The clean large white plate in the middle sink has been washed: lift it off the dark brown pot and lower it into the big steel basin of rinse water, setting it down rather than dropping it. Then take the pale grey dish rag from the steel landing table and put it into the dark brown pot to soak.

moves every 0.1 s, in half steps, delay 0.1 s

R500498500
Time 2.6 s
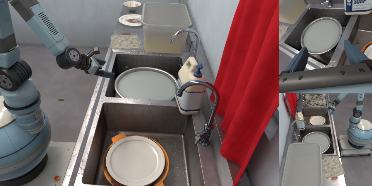C539 R465659498566555551550517415094e358541489

R505498489496500504500
R513500470491502511460
R523508449484502518460
R533520434476504523460
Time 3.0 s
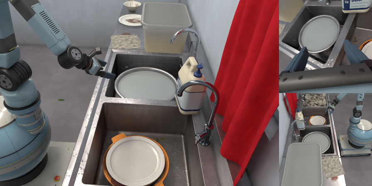C539 R467659494564560548549516414094e358541489

R537538428472504525460
R531556430470504523460
R526572439468502523460
R521580450468502521461
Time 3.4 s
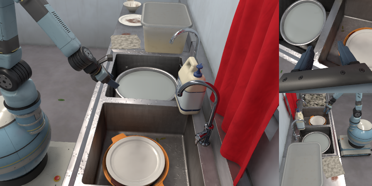C539 R474669479553578533545507411058e368543486

R516586458466502520500
R510590465466500518500
R507594471463500516500
R505594475463500514500
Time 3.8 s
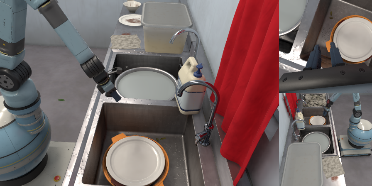C539 R477688471541590513545492411024e384547485

R504592479463502512500
R504592479463502510500
R502592482461502508500
R500590484460502506500
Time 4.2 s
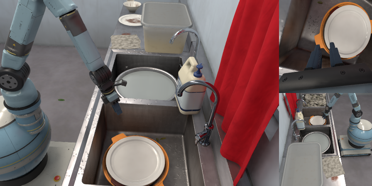C539 R479708466533594488546473415024e404556494

R499586488460502504500
R499584486460504502500
R499572490466504502500
R499556492472504499500
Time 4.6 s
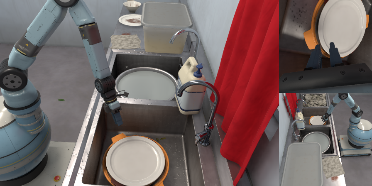C539 R479726463530587462545452425024e423572516

R497532494482502498500
hold
hold
hold
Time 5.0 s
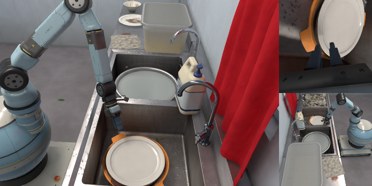C539 R479732462530583453544444430024e431583528

R498498500
hold
hold
R498496500
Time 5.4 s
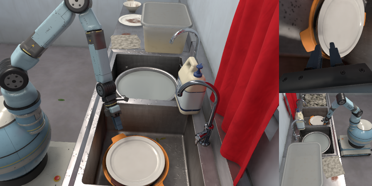C539 R479732462530583453544444430024e431583528

hold
hold
R500500500
R502520496
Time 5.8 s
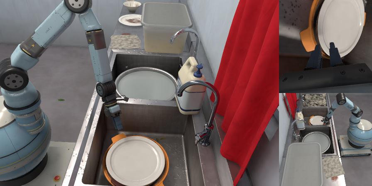C539 R479732462530583453544444430024e431583528

R503542490
R506558483
R508562481
R510554481
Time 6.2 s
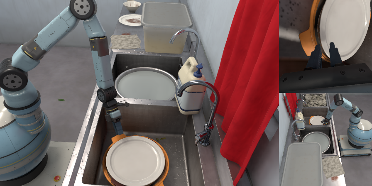C539 R480742460530583453544444430024e438588523

R510540483
R508526483
R508518483e517522490
R505510487e512516497
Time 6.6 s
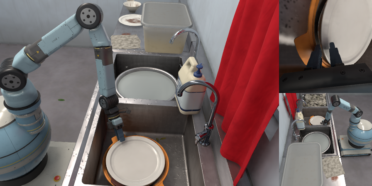C539 R482750456530583453544444430024e445596516

R504504496e506508497
R504502496500502500476e506506495
hold
hold
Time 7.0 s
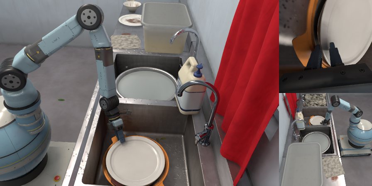C539 R482751455530583453544445429024e446597515

R502502496
hold
R500500496500500500500
hold
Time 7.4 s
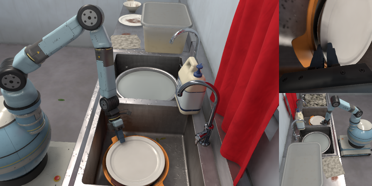C539 R483751455530583452544444430013e446598516

hold
R498490500
R495478507
R491470511
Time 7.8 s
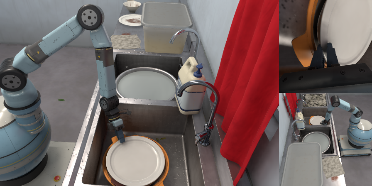C539 R482750455530582452544443430013e446597516

R490472515
R490474515
R490478517504500502500
R488480521506500503500
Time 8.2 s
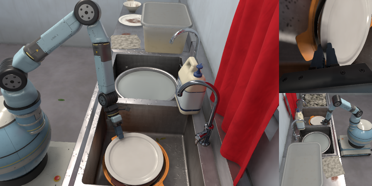C539 R481745458530582452544443430011e442593520

R484482520507500505500
R484486524509500505500
R484490520
R486496522507500505500
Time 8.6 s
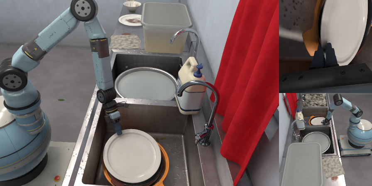C539 R478742462529584455544446428010e439589521

R488500519507500505500
R492504515
R493508511506498503540
R497508506506498503540
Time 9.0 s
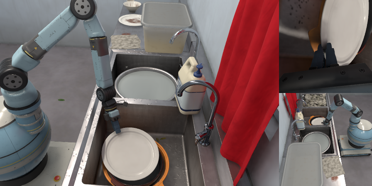C539 R476743465527585455545448428010e437589525

R498502504506498501540
R498500502504500502540
R498498500502500500533
hold
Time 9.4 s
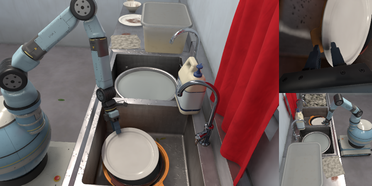C539 R476744466526586457546450427034e438589523

hold
hold
hold
hold
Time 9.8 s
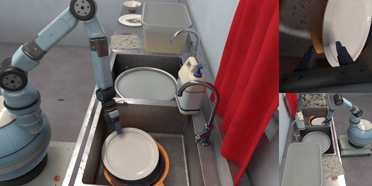C539 R476744466527586457546450427054e438588522

hold
hold
R500496498
hold
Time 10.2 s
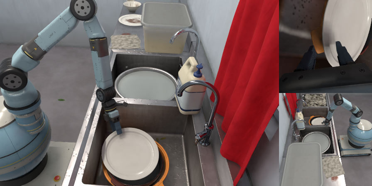C539 R476744466527586457546450427054e438588522

hold
hold
R510508481
R520518464
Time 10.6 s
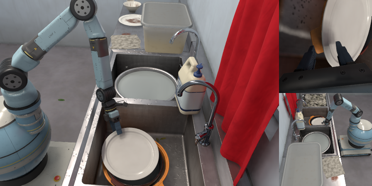C539 R476744466527586457546450427054e438588522

R520522462
R514518476500500500495
R507512487
hold
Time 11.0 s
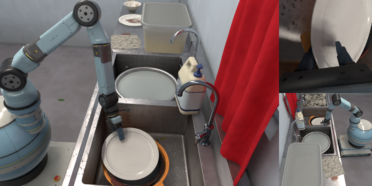C539 R480749459526587457546450427049e443592515

R500498500
R498498502500500500460
R498498502500500500460
R500496500500500500460
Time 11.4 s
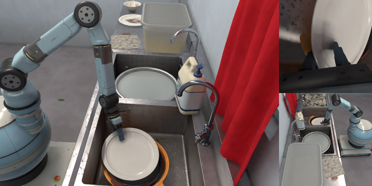C539 R480749459526587457546450427036e444593515

hold
R498502502
R498498504
R497490506
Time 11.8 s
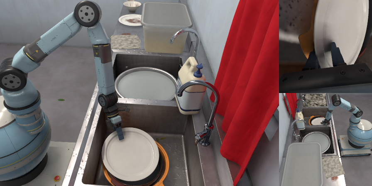C539 R480748459529584454544446429029e443594517

R497482506
R496478504
R498472502
R500470500
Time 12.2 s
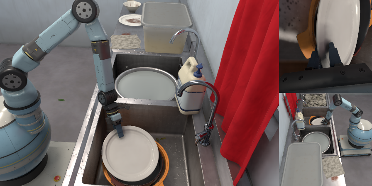C539 R480743458529583453544444429020e440591520

R504466496
R505462491
R508458485513500507500
R512458481
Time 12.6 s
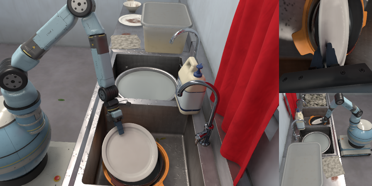C539 R481735456529583453544445429011e436586523

R515456474
R516458476
R512444479
R508424485
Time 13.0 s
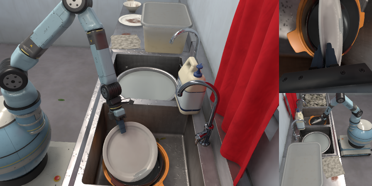C539 R484728452526587458547451426010e432581521

R505408491493500495500
R504408498
R500416500e453474535
R500432500e462478522
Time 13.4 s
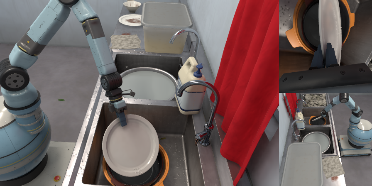C539 R485710450525588459546452426010e423576529

R500458500e479490514
Re493500511
R500492498
hold
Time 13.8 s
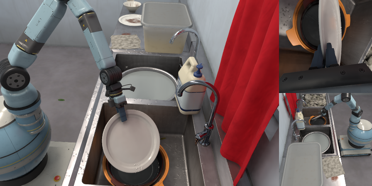C539 R485704450526587459546451426010e418572532

hold
R500472504494498497500
R501448510494494497500
R502416518496490496500
